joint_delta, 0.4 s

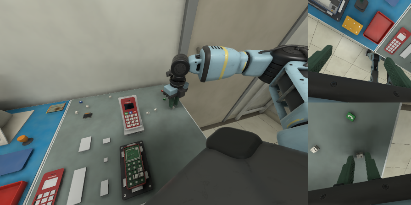R joints 142 66 -112 111 95 -83 45, 477 -355 29, -1 0 -100, -3 -100 0, 23. L joints 145 70 -80 114 -70 113 -131, 417 365 213, 0 0 -100, 0 -100 0, 110. Torso joints 302. Base. Head -35 43. Camera 214 -47 406, 60 -42 -68, -57 -82 0

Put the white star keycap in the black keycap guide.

R497500499498497503498500 B500500500
